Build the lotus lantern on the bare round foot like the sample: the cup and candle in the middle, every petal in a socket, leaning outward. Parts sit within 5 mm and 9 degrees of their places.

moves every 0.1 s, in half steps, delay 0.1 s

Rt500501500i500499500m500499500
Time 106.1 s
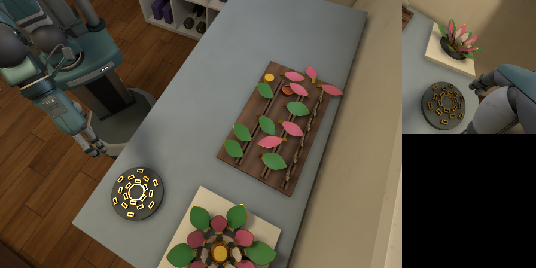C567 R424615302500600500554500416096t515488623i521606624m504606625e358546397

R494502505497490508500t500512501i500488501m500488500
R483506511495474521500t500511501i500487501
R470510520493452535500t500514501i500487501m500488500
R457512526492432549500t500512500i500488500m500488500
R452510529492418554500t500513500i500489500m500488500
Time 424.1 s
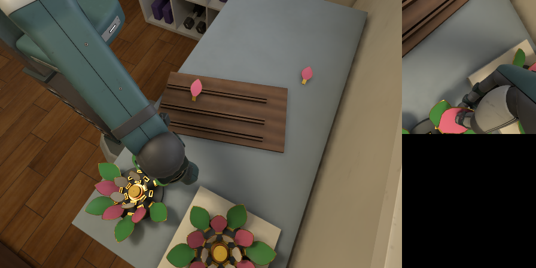C567 R473633277441580509579560488000t516538624i521553625m504551625e432528331

R485550474500474500500
R492548488
R492540497
R489530501
R489524501
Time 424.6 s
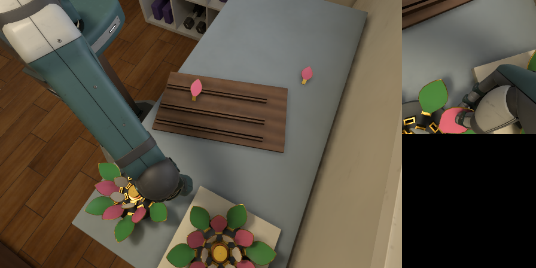C567 R468645270440580497580560504000t516538624i521553625m504551625e433535325

R489520501
R491514500
hold
hold
hold
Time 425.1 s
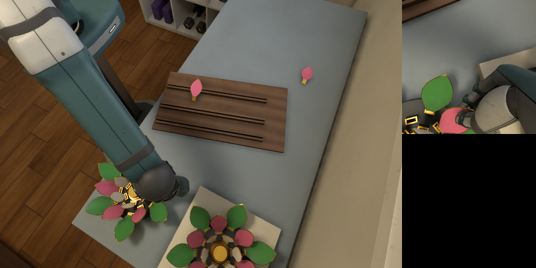C567 R466649270440580497580560504000t516538624i521553625m504551625e432536324

R498508501
R497516499500498500500
R496516500
R497510499
R496504500
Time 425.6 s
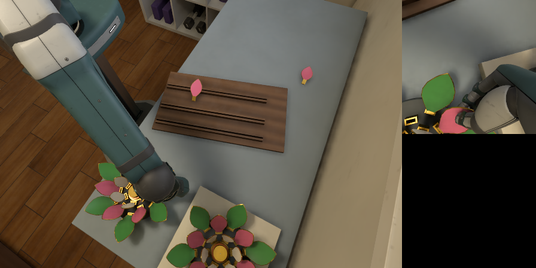C567 R465652270440580497580560505000t516538624i521553625m504551625e433538323

R493500499
R489498497
R487498496
R488500495
R492502497
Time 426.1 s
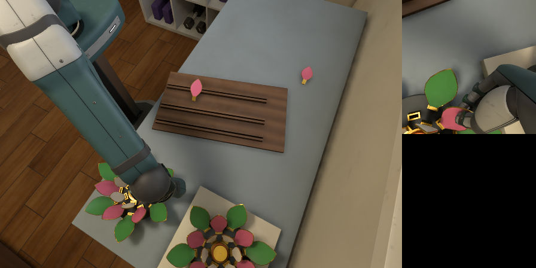C567 R463652270440580497580560505000t516538624i521553625m504551625e432537323

R495504498
R497504499
R500504500
hold
hold
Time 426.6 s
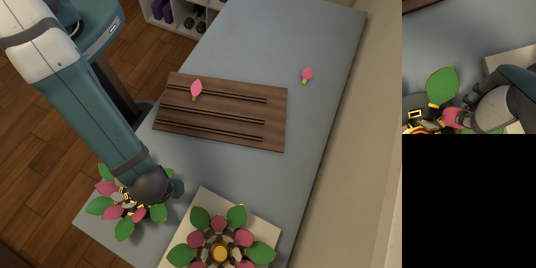C567 R462653269440580497580560505000t516538624i521553625m504551625e431537322

hold
Rt500504499i500499499m500498499
Rt500501500i500499500m500499500
Rt500498500i500502500m500502500
Rt500496500i500504500m500505500
Rt500494500i500508500m500511500
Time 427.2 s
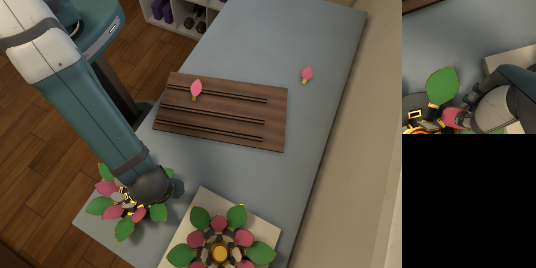C567 R462653269440580497580560505002t516536625i521554625m504552625e431538322

Rm500509500
Rt500498500
hold
R506490499t500499500i500502500m500502500
R517474498
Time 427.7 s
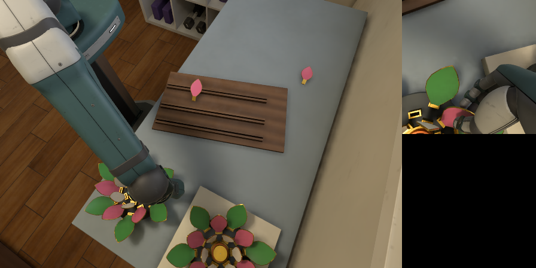C567 R462653269440580497580560505015t516532624i521562625m504562625e431538322

R524460508500498500500t499494500i500506500m500506500
R524452526500494500500i500506500
R523460558500486500500
R522476599500476500500t500498500m500502500
R520490627500470500500
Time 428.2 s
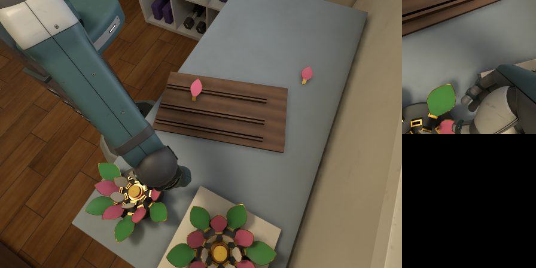C567 R468643277440580492579560511027t515526624i521568625m504568625e432531328

R520496636500466500500
R523498637500464500500
R523498637501462502500
R523500637501458502500
R524500634501456502500
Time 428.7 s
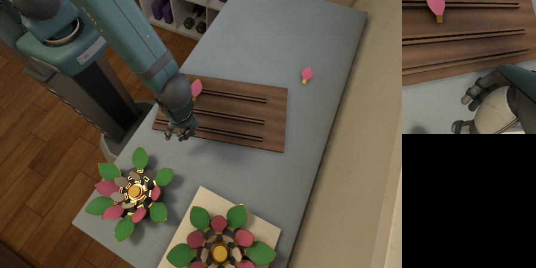C567 R474642313446580473571560536027t515526624i521568625m504568625e435518346

R527502635500456500500
R527504635500454500500
R527506635500452500500
R527508632501452502500
R529514631501452502500
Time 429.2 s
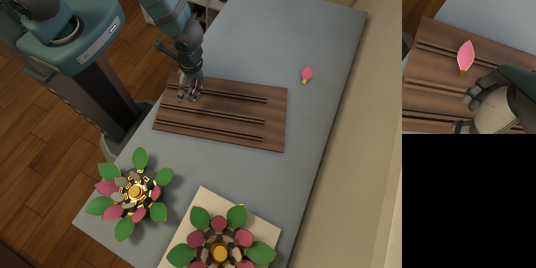C567 R481643348463580453550560562027t515526624i521568625m504568625e438512366

R531520630500452500500
R531530626500454500500
R528544616500458500500
R523554589500466500500
R514554554500480500500
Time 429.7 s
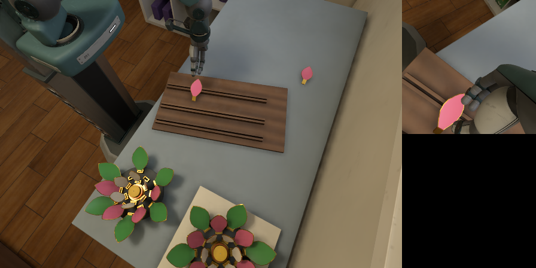C567 R489650380484580442520560577027t515526624i521568625m504568625e446516384

R507540523499490498500
R504520507
hold
hold
hold
R498520496500500500500
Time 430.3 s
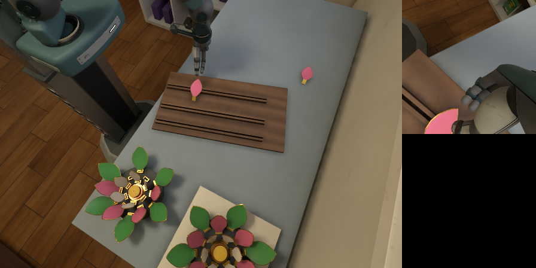C567 R490657385488580441515560578027t515526624i521568625m504568625e451522388

R495540494
R494546488500498500500
R494538483
R493522477
R493508474
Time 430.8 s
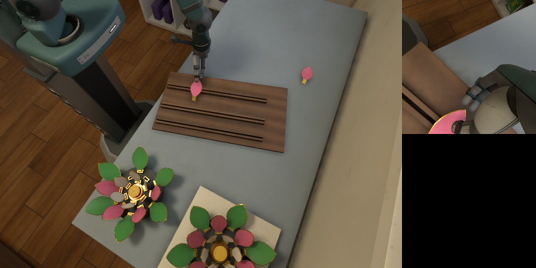C567 R489666382489580441515560578027t515526624i521568625m504568625e456527387

R495502473
R495498473
R495490478
R495482482
R496474488
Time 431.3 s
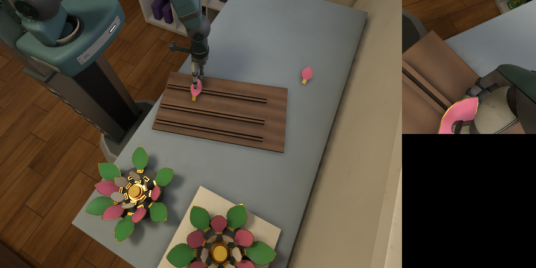C567 R488666375489580441515560579027t515526624i521568625m504568625e456527383

R497470490
R499470489
R498474487t500506500i500495500m500495500
R499486494
R500498500i500495500m500495500
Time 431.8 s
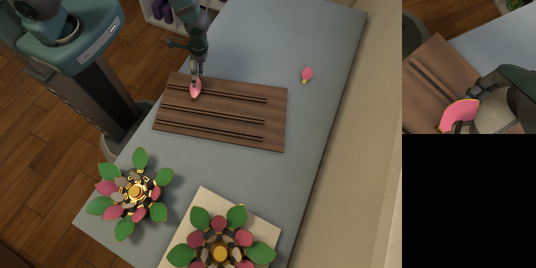C567 R487659372489580441515560579026t515526624i521568625m504568625e451521381

R501504506t500505500i500495500m500495500
R501504506t500504500i500495500m500495500
R501504506t500504500i500495500m500495500
R500504504t500505500i500495500m500495500
R501504506t500505500i500495500m500495500
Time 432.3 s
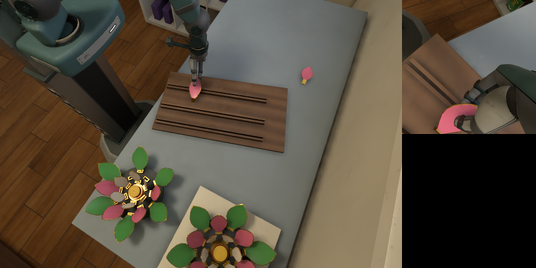C567 R487659373489580441515560578010t515534625i521560626m504559625e452522382

R501504506t500505500i500494500m500495500
Rt500505500i500494500m500495500
Rt500501499i500498499m500499499
Rt500506498i499497498m500499499
Rt501509496i499496497m500498498
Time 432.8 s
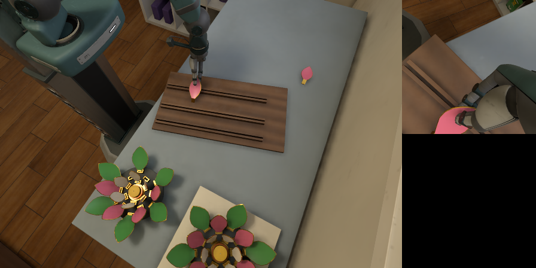C567 R488660374489580441515560578001t515538625i522554626m504554626e452522382

R500496500t501509497i499496498m500498499
R500490500i500495499m500497499
R500482500
R500474500
R500466500i499495498
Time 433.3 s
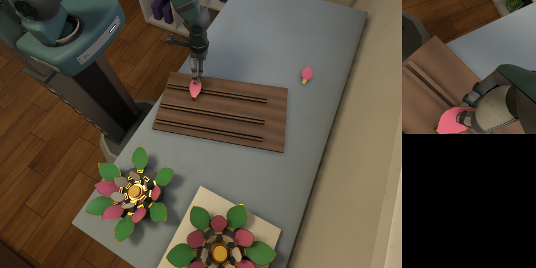C567 R488658374489580441515560578000t515540624i521554626m504554625e451521382

R500464500
R499476498
hold
R500500500
hold
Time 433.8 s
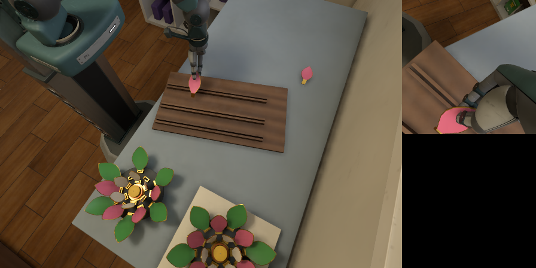C567 R487651374489580441515560578000t515540624i521554625m504554625e447517382

R500494500
R497472495
R494444485500502500500
R483422457500506500500
R468416424500510500500
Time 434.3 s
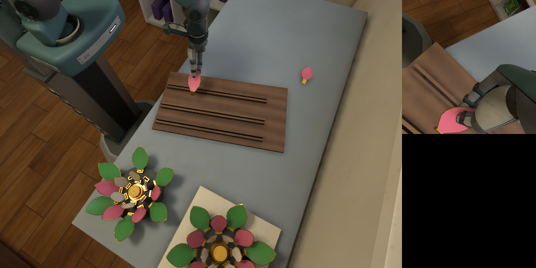C567 R487646373489580441515560578000t515540624i521554625m504554625e443513382

R458430396500514500500
R452452381501518502500
R448472374501520502500
R447486370500522500500
R446496368500522500500
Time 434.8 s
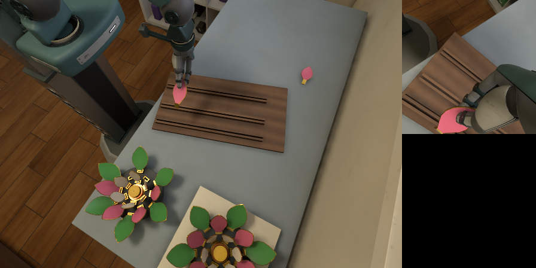C567 R476630347481580443525560576000t515540624i521554625m504554625e427504371

R448502367500520500500
R450508373500518500500
R452514381500516500500
R456522392500514500500
R462530405500512500500
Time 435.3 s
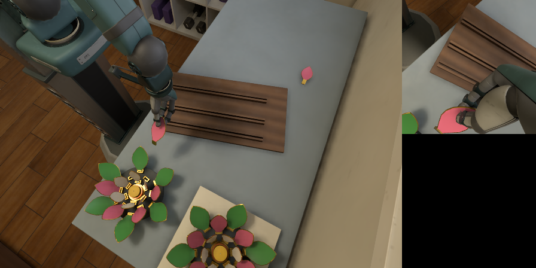C567 R463631313471580447538560570000t515540624i521554625m504554625e423506356

R473544426500508500500
R481554449500504500500
R490554471
R494548488
R496538493
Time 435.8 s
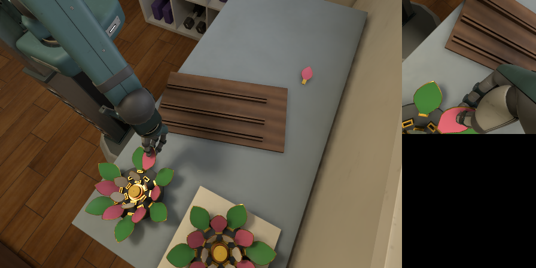C567 R456642296467580450542560568000t515540624i521554625m504554625e426514342

R494530492
R493522490
R493518490
hold
R499504498
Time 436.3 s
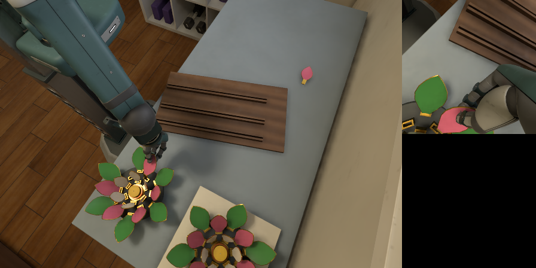C567 R454650294468580449542560568000t515540624i521554625m504554625e428519338

Rt500507498
hold
R500500500
R499508498499502498500
R499514498
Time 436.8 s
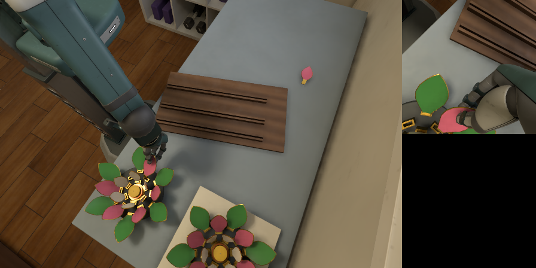C567 R454650293468580449542560568000t515539624i521553625m504554625e428519337

R498514496
R498510496
R497504495500500500500
R496498493
R493494490
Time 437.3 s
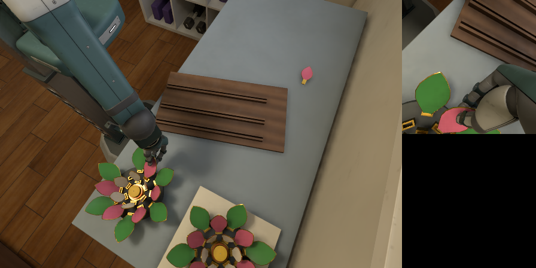C567 R454653292468580449543560567000t515539624i521553625m504554625e429521336

R490494489
R490498489
R493502490
R495504494
R496504497
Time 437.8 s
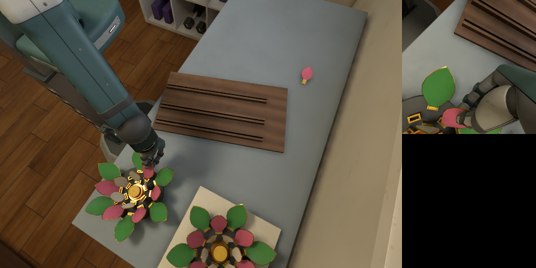C567 R452652290468580449543560567000t515539624i521553625m504554625e428521335

hold
R500502500
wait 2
Rt500506498i500498499m500499499
Rt500502500i500499500m500499500
Rt500499500i500501500m500501500
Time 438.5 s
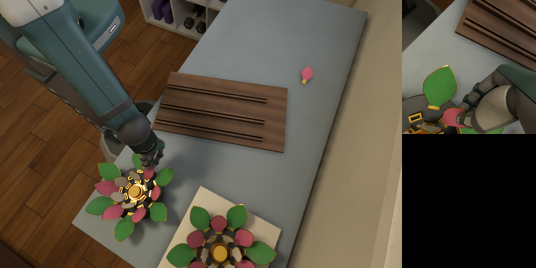C567 R452653290468580449543560567000t515539624i521554625m504554625e428521334

Rt500497500i500503500m500503500
Rt500495500i500505500m500506500
Rt500493499i500508500m500507500
Rt500496500i500505500
hold
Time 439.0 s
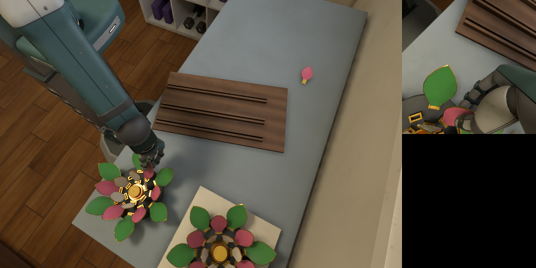C567 R451653289468580449543560567011t514533624i521560625m504560625e428521334

R501496502t501498500i500503500m500503500
R507482510i500502500
R514464518
R515444520t500499500
R512426514499508498500
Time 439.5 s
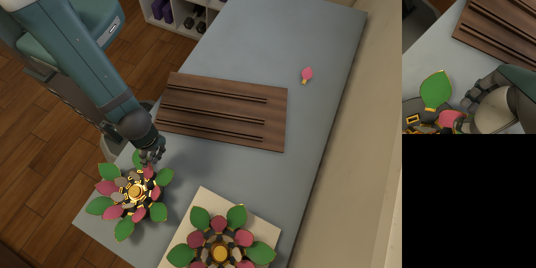C567 R453648292468580449543560567017t515531624i521563625m504563625e427519337

R506416508494536492500
R502418504487564484500
R503438501484582477500
R504462500485590472500
R509480500490592467500
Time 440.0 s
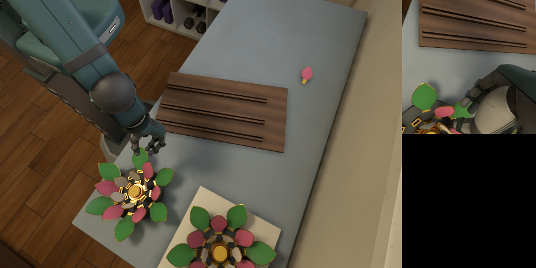C567 R454629294456581461576557532018t515530624i521563625m504563625e418507348

R513486500492592463500
R517488498495590460500
R518490495498588456500
R520490494499586451500
R520488492502584447500
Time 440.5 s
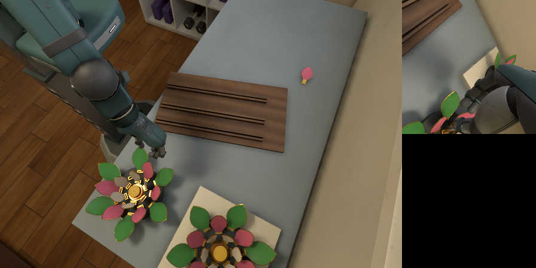C567 R459626294468594491587526457018t515530624i521563625m504563625e413503353

R520482490504578446500
R519482488507572447500
R512484489507556456500
R509488491504538469500
R504494495502518483500
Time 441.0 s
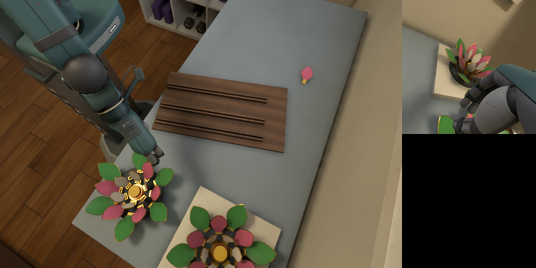C567 R465622292511599504549498413018t515530624i521563625m504563625e409501356

hold
hold
R500500500500500500500 B499500501
B495500508
B486500522
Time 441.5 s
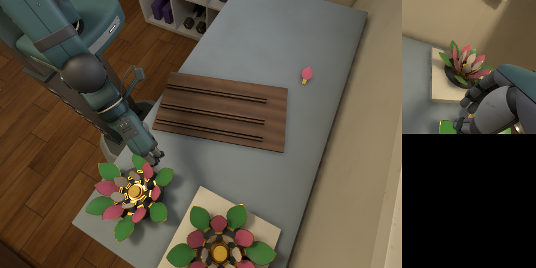C567 R466622292515599504545496411018t515530624i521563625m504563625e409501356

B475499540
R497498504 B466498554
R497498504 B460498563
B456497568
R500500500 B454497572
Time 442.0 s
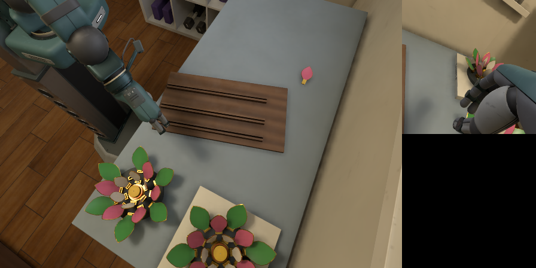C567 R467622316515599506560496420018t515530624i521563625m504563625e401501367

B456497569
B460498562
B466498552
B474499540
B484499525
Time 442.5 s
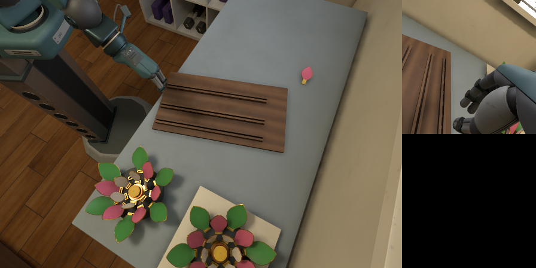C567 R461621347513599510577496436018t515530624i521563625m504563625e385501382

R502502499 B495500510
R503502496 B503500508
B509500517
R501500502 B513500531
B518500543
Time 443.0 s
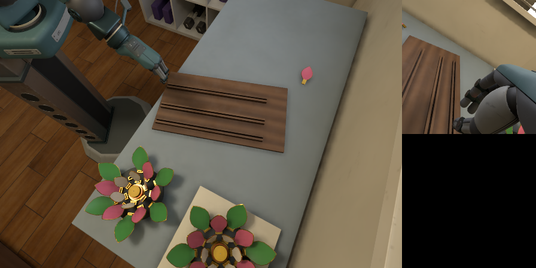C567 R464621354512599510580496440018t515530624i521563625m504563625e384501385

B522501553
R503500501 B526501562
B528501568
B531502574
B533502580
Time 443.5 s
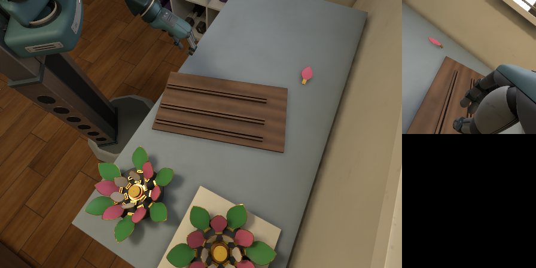C567 R484621382510599513591496458018t515530624i521563625m504563625e398501395

B534502581
B534502582
R498500501 B534503582
B533503579
B531502572
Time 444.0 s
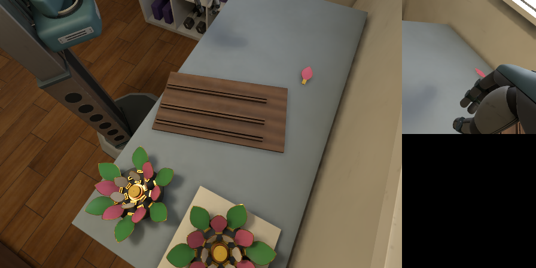C567 R500622428506599515599496487018t515530624i521563625m504563625e414501415

B528502565
B525502559
B521501550
R500500500 B516501537
B512501526
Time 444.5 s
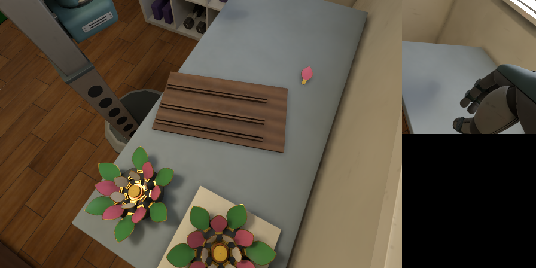C567 R504622464502599516600496509018t515530624i521563625m504563625e423501433

R499498498 B507501515
R501498497 B503501503
B503501490
R499500498 B506500475
B510500460
